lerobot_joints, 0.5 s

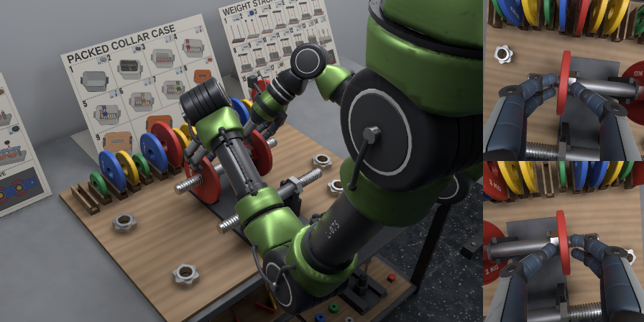R joints -11 13 103 31 -87 102, 604 -77 149, 38 -6 -92, -4 -100 5, 21, tips 0 -19 146, 12 18 146, -12 18 146. L joints -11 13 102 32 -87 101, 608 76 150, 37 5 -93, 2 -100 -5, 20, tips 0 19 146, 12 -18 146, -12 -19 146. Torso joints 650. Base. Camera -105 629 870, 57 -53 -62, -66 -75 4
{"right_j1.pos": -11.5, "right_j2.pos": 12.7, "right_j3.pos": 103.4, "right_j4.pos": 31.2, "right_j5.pos": -86.7, "right_j6.pos": 101.6, "right_grip.pos": 16, "right_thumb_x.pos": 0.0, "right_thumb_y.pos": -19.3, "right_thumb_z.pos": 145.5, "right_index_x.pos": 11.5, "right_index_y.pos": 18.3, "right_index_z.pos": 146.4, "right_middle_x.pos": -11.5, "right_middle_y.pos": 18.3, "right_middle_z.pos": 146.3, "left_j1.pos": -11.1, "left_j2.pos": 13.4, "left_j3.pos": 102.5, "left_j4.pos": 32.2, "left_j5.pos": -87.2, "left_j6.pos": 100.6, "left_grip.pos": 16, "left_thumb_x.pos": 0.0, "left_thumb_y.pos": 19.0, "left_thumb_z.pos": 145.5, "left_index_x.pos": 11.5, "left_index_y.pos": -18.4, "left_index_z.pos": 146.1, "left_middle_x.pos": -11.5, "left_middle_y.pos": -18.5, "left_middle_z.pos": 146.5, "t1.pos": 649.7, "forward.pos": 0.0, "left.pos": 0.0, "turn_left.pos": 0.0}

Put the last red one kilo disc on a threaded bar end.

{"right_j1.pos": -10.1, "right_j2.pos": 13.6, "right_j3.pos": 107.7, "right_j4.pos": 31.9, "right_j5.pos": -91.9, "right_j6.pos": 103.4, "right_grip.pos": 16, "right_thumb_x.pos": 0.0, "right_thumb_y.pos": -19.2, "right_thumb_z.pos": 145.6, "right_index_x.pos": 11.5, "right_index_y.pos": 18.2, "right_index_z.pos": 146.4, "right_middle_x.pos": -11.5, "right_middle_y.pos": 18.1, "right_middle_z.pos": 146.3, "left_j1.pos": -11.3, "left_j2.pos": 13.9, "left_j3.pos": 106.3, "left_j4.pos": 32.1, "left_j5.pos": -90.7, "left_j6.pos": 103.1, "left_grip.pos": 16, "left_thumb_x.pos": 0.0, "left_thumb_y.pos": 19.3, "left_thumb_z.pos": 145.6, "left_index_x.pos": 11.5, "left_index_y.pos": -18.9, "left_index_z.pos": 146.0, "left_middle_x.pos": -11.5, "left_middle_y.pos": -19.0, "left_middle_z.pos": 146.2, "t1.pos": 649.7, "forward.pos": 0.1, "left.pos": 0.0, "turn_left.pos": 0.0}
